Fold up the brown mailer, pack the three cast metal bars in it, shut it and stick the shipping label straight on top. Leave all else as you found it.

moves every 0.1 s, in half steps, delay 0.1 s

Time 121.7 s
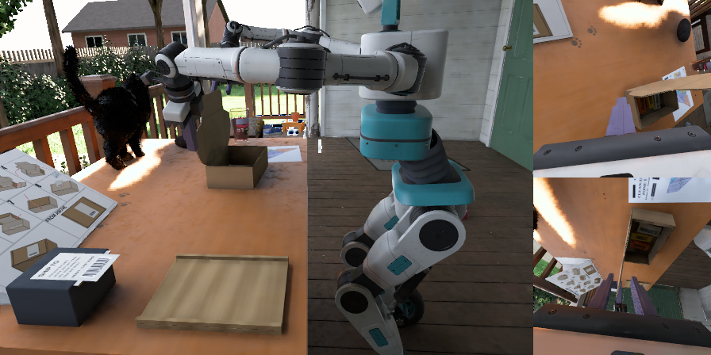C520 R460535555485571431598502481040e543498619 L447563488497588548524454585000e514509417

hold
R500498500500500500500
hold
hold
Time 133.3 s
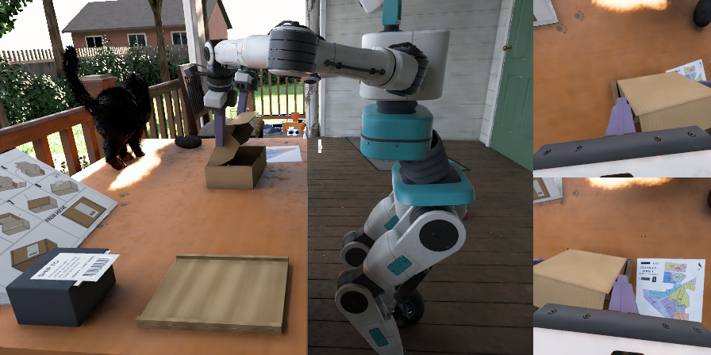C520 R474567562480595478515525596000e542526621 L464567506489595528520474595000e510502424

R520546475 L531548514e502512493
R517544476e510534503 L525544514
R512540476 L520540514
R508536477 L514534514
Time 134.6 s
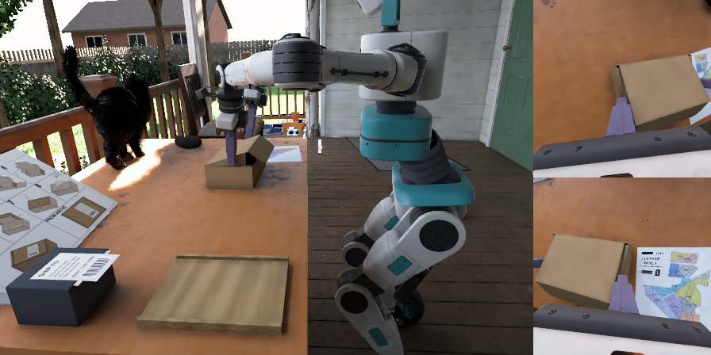C520 R480579563482595476514527595000e548534626 L471579503492595529521473594000e513507419

R429438517494500502500 L562436472507502519500
R425452501496500501500 L565438479508500516500
R442474460496500501500 L566440487506500517500e553492454
R465490421497500503500 L565442501506502517500
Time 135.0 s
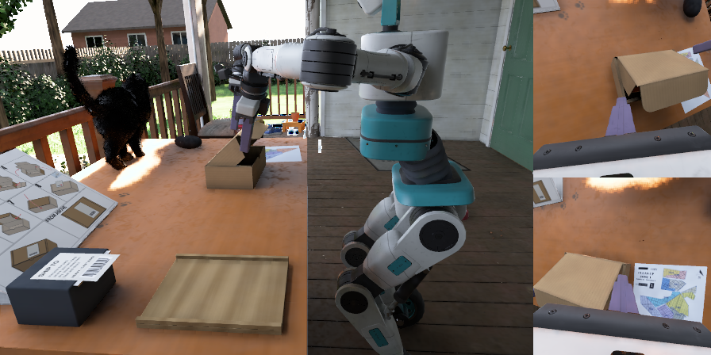C520 R466567566482594472513531594000e541526619 L483567497479592534525471592000e526506405

R479500405497500503500 L547454533506502517500
R484502408496500501500 L524470568506502517500
R489502444 L512480587507502519500
R497500482 L508486587508502516500e446466561
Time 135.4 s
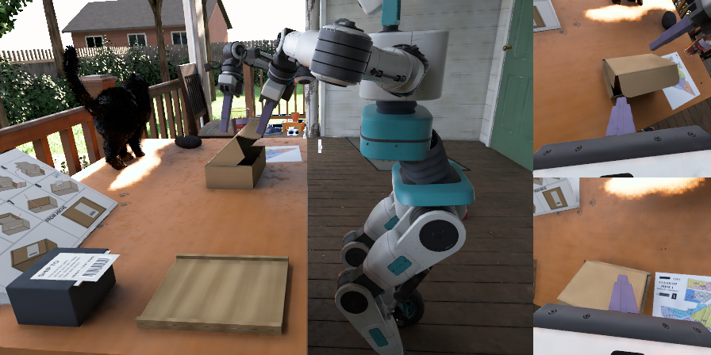C520 R460566547482593469512534593000e535524606 L493556505466586539530471591000e527503404

L506490554505502509500
L502496516
R500502500 L500500500
hold
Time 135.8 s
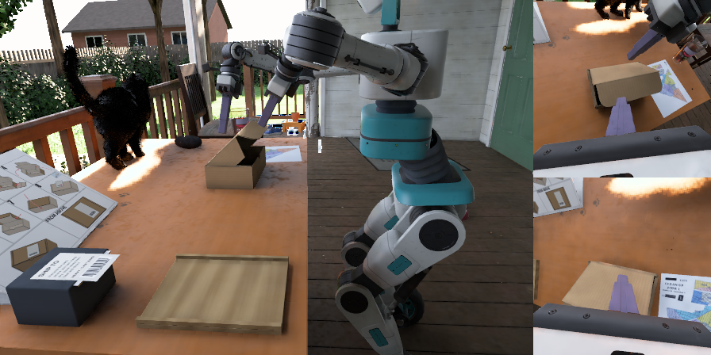C520 R460566545481593469512534593000e534524604 L494554517460582542533471590000e519498413

hold
hold
R514512497
R528524494 L501504502
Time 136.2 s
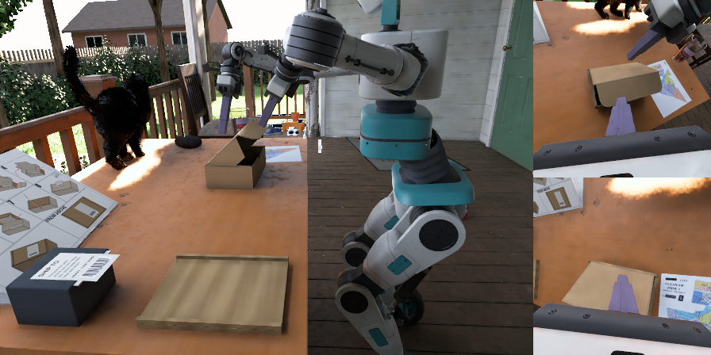C520 R460566545481593469512534593000e534524605 L494554517460582542533470589000e520498413

R526524496 L504516516
R516520498 L506530528
R512518498 L508538533
R512518498 L508540531
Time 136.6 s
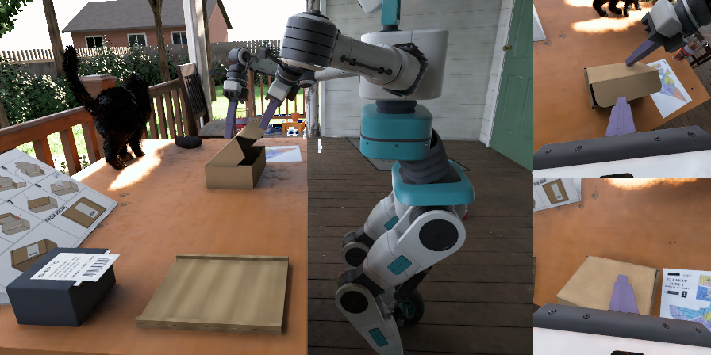C520 R465571544481593469512534593000e536528609 L495558520460582542533470589000e517498416

R508514499 L505552519
L500560506
L490552502501500502500
L479538502
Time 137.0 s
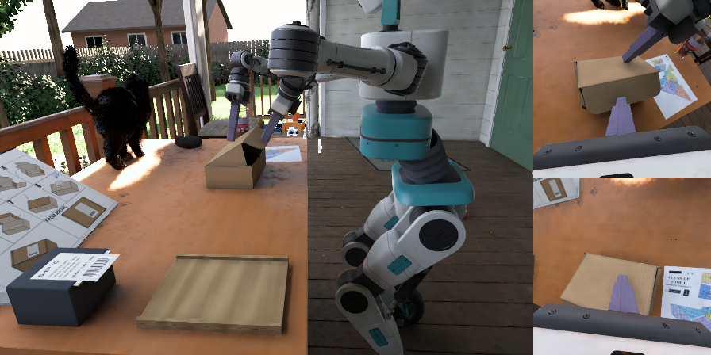C520 R467573544481593468512534593000e537529610 L496569524460582542533470590000e511503423

L472526504
L465518505e497504503
L465510505e498496505
L472504504
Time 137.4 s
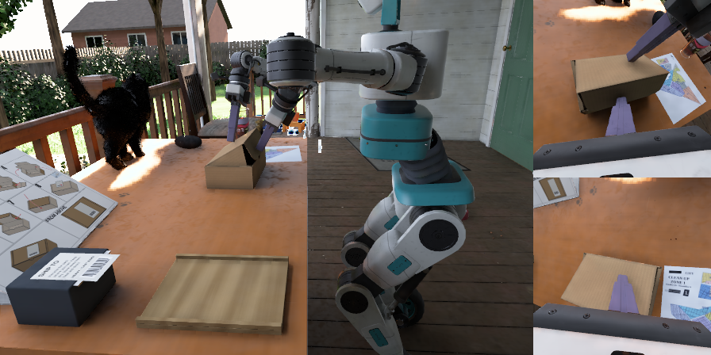C520 R467573544481593469512534593000e537529610 L490576525460581542534470589000e510506423

R502506499 L485506501
R506512498 L497512499
R507518497500500500500 L504514499
R507518497 L507512497
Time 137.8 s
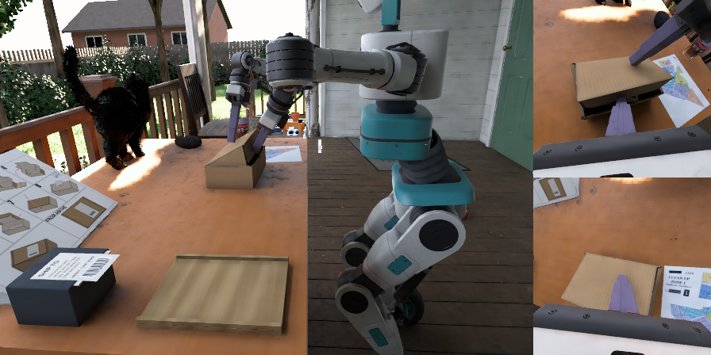C520 R467574544481593469512534593000e537530610 L488578526460581542534470589000e510507424

R506516498 L517502487
R504514499 L522492474500498500500
R504518499e504518499 L510484449504494494500
R506528498 L495482425508490488500
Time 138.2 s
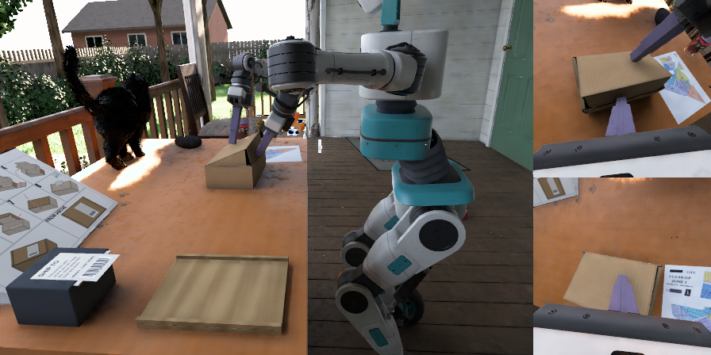C520 R468575544480593469512534593000e538531611 L491578523460581542533470590000e511508421

R506532498 L487482415510486488500
R502524499 L487480415510486488500
R500524500 L487482415508488486500
R500522500 L485482422508488488500
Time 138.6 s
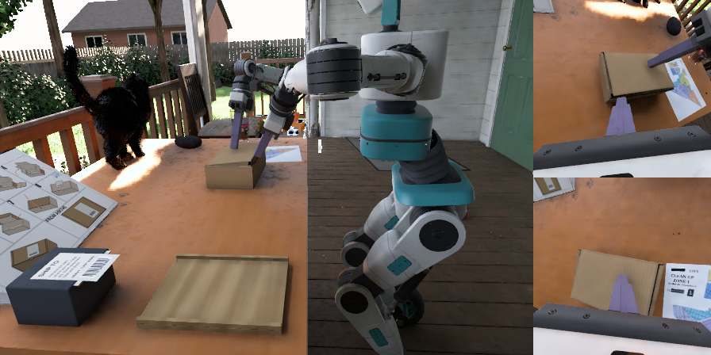C520 R469580543481593468512534593000e539534611 L490574505463582544522461590000e529510402

R498514501 L493490453505492492500
R498510501 L496498484
hold
hold
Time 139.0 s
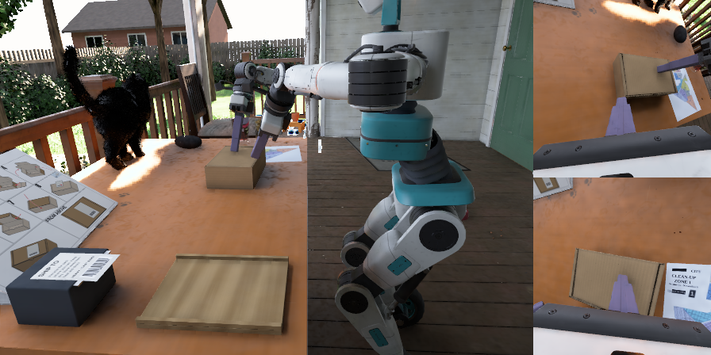C520 R469582543481593468512534593000e539535611 L488572494465582546514456589000e541513394

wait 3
L498502501
hold
hold
L498500501
hold
R498498501496500500500 L490500478500500500528
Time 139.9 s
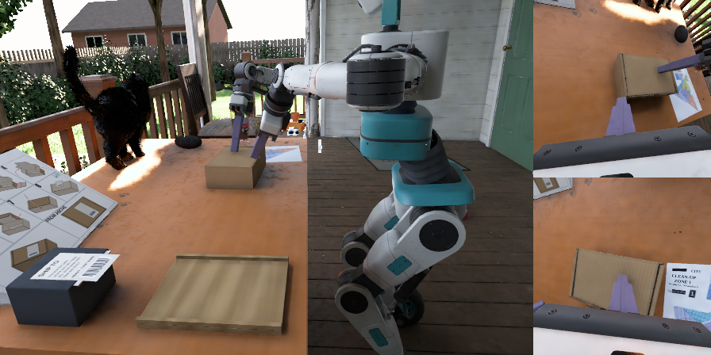C520 R469582543481593468512534593000e539535611 L488572494465582546514456589000e541513394

R499480503485498499500 L474502439
R506472510476498499500 L464502413504494500500
R518478523475496497500 L463500405513484499500
R524492534475496497500 L463500405517476500500
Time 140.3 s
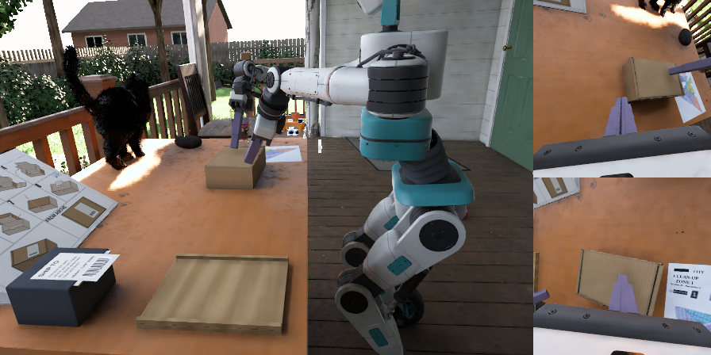C520 R470578544482589459512544589000e541537615 L483572482464581546512455588012e551516390

R524500536475496497500 L461502406519472499500e578528485
R519508527480498499500 L461502406519472499500e565530492
R509522512491498499500 L462500407522472500500
R503530501 L461502406522472500500
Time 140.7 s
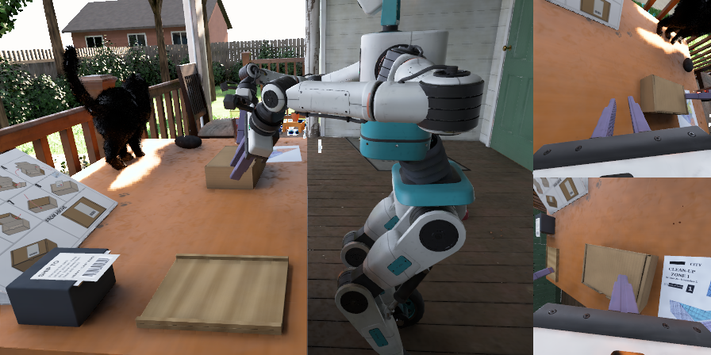C520 R474578552485581443511558581000e549542623 L475572461455574550495442582028e568522386

R500534500 L461504406519472499500
R500526500 L461502406519472499500e530518501
R501526502 L460502406521470498500e522520502
L460502406521470498500e511516502
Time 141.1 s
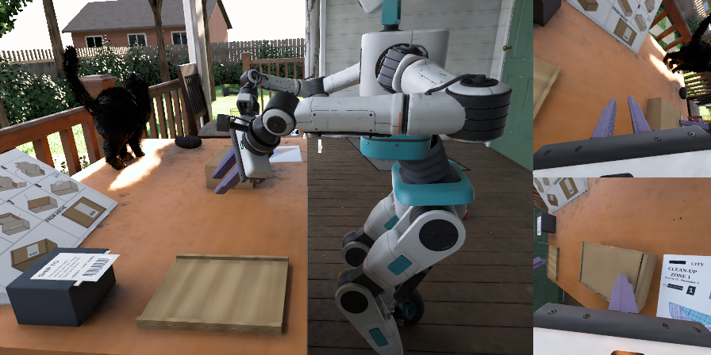C520 R475582552485580442509560580000e550544624 L467572440444566551479430568028e577526386

L460504406519472499500e507514502
L460502406520472501500
L460502406522472500500
L460502406521472498500
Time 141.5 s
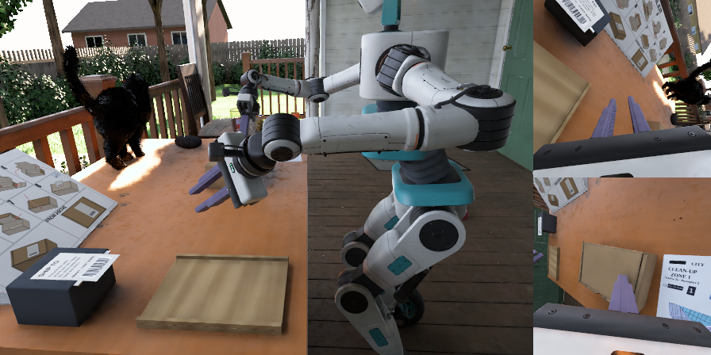C520 R475582552485580441509560579000e550545624 L459572419434558547466420550028e579529387

L460502406519472499500
L460502408519470499500e479508502
L460504408521470498500e473506502
L460502406521472498500e465504503
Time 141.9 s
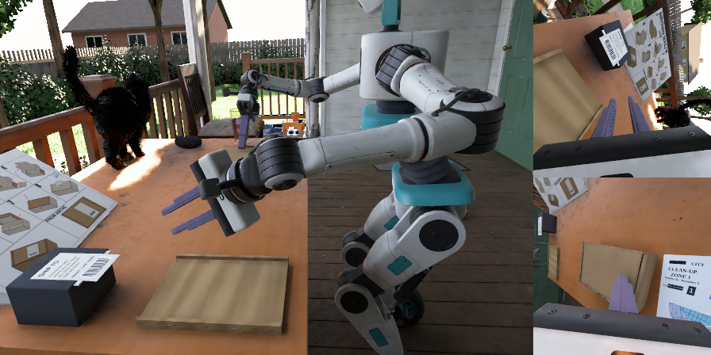C520 R475582552485580441509560579000e550545624 L451573398424551541457414528028e575530387

L460502406519472499500e463498504
L468502429515478499500
L485504467506488500500
L495502493
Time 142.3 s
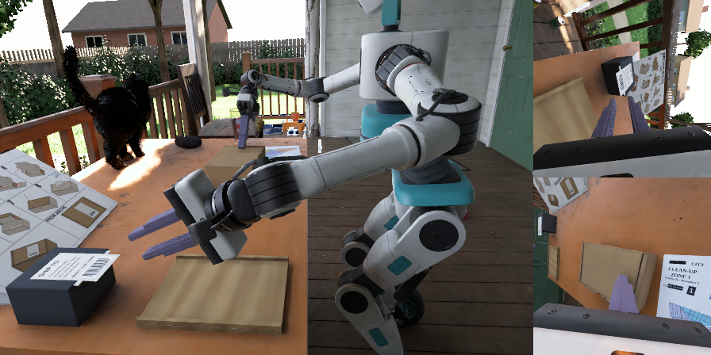C520 R475582552485580441509560579000e550545624 L444573378418546533453412506028e566530387

hold
hold
hold
L479516502492488501500
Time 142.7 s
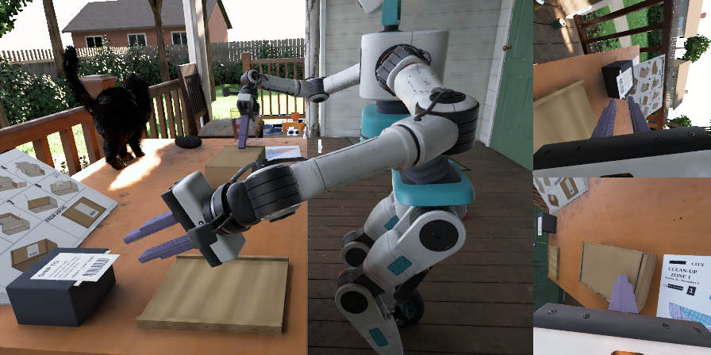C520 R475582552485580441509560579000e550545624 L443573377417545532454412505028e566530387

L461526504485474501500
L455528506485470499500
L457524506485472501500
L462518506490484502500
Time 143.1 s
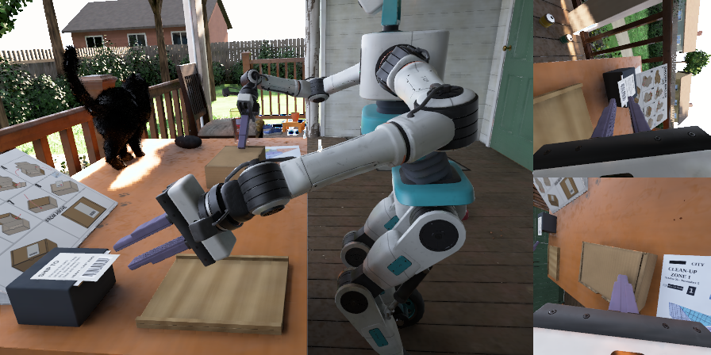C520 R475582552485580441509560579000e550545624 L437577378413547515453412505028e566527387

L466514507
L470512505
L473510502
L483506500
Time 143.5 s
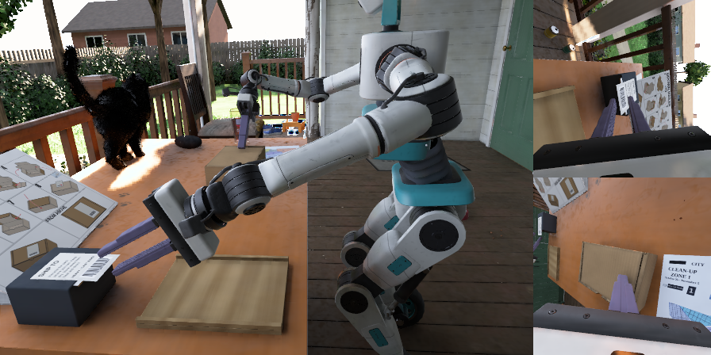C520 R475582552485580441509560579000e550545624 L430580379412547507453412505028e558523388

hold
hold
L498502501500498500472
hold
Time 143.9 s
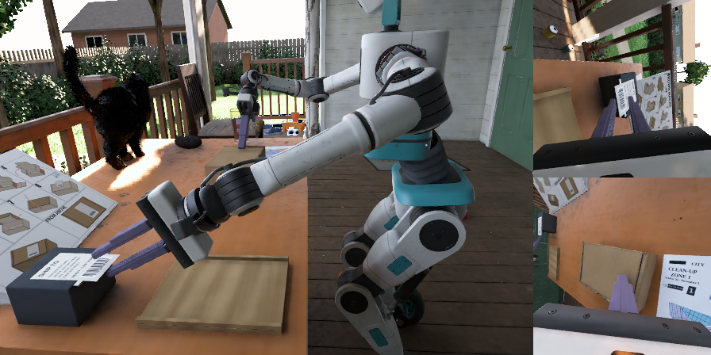C520 R475582552485580441509560579000e550545624 L428580379412547507453412505028e555521389

hold
hold
hold
hold
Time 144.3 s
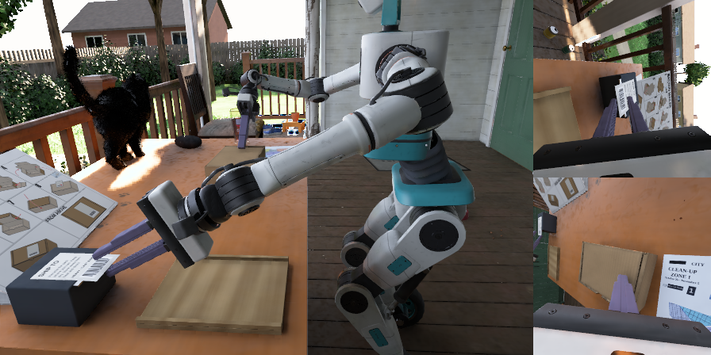C520 R475582552485580441509560579000e550545624 L428581379412547506453412505014e555521388

hold
L502516499
hold
hold
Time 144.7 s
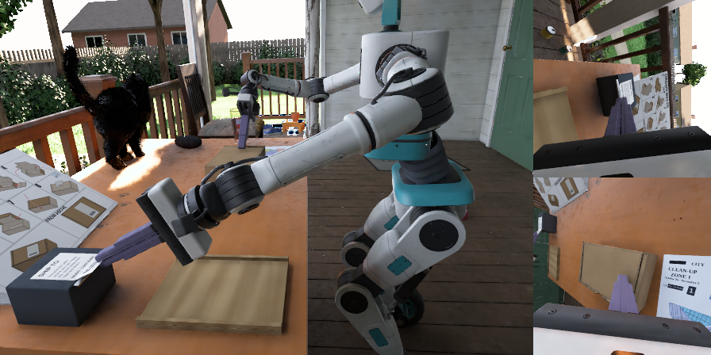C520 R475582552485580441509560579000e550545624 L427579379411545506455411505000e556521388

L506496500500502496500
L511476500
L514460497
L510454498
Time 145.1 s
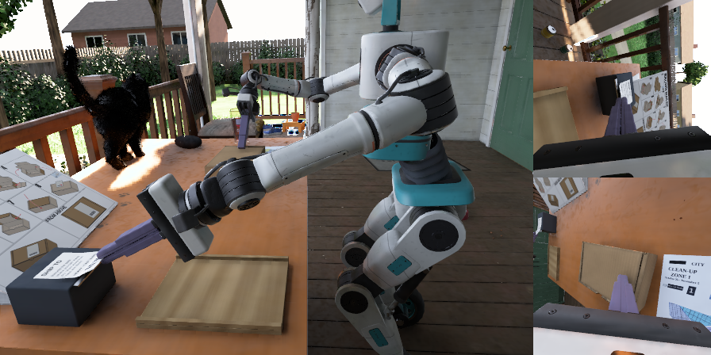C520 R475582552485580441509560579000e550545624 L429576379411546506454411505000e558521388

R500524500 L518446512
L527434530
L530444555
L525470582
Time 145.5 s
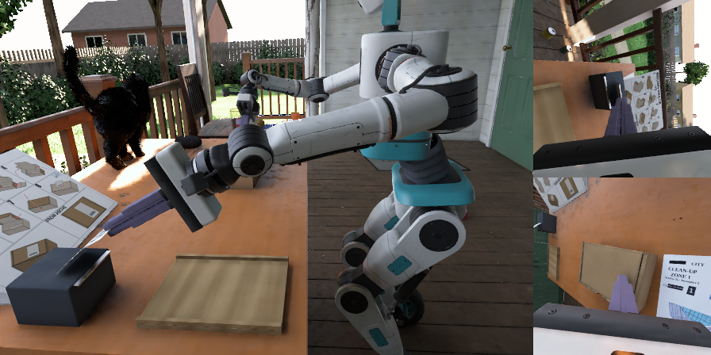C520 R475582552485580442509560579000e550545624 L433563382412547506454412505000e566520386

L521490599e521496498
L521498604501500497500e511508500
L519500604500500496500
L518500602500502494500
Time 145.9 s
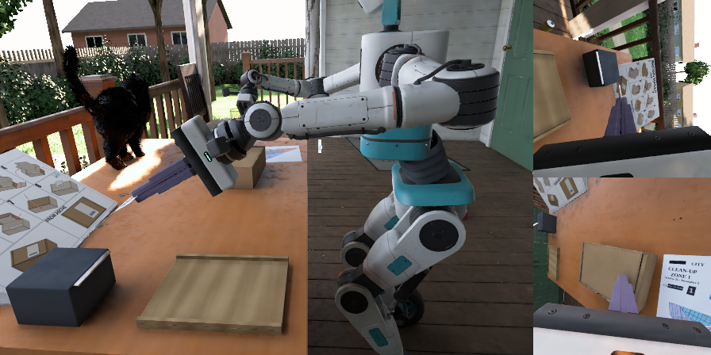C520 R475582552485580442509560579000e550545624 L439559403412548506453412505000e571520386

L520502602499502492500
L521500604498502490500
L519500604498502490500
L518502602500502489500
